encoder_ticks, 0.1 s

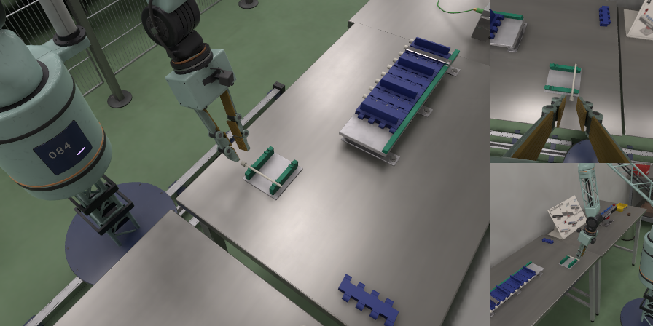R joints -36 42 146 25 -28 11, 513 269 86, 35 1 -94, 2 -100 -1, 30. Torso joints 235. Camera 939 -114 779, -44 41 -80, 76 64 -8
1638,2527,3707,2335,1733,2171,30,235

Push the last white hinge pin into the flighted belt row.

1635,2536,3704,2347,1730,2164,30,235
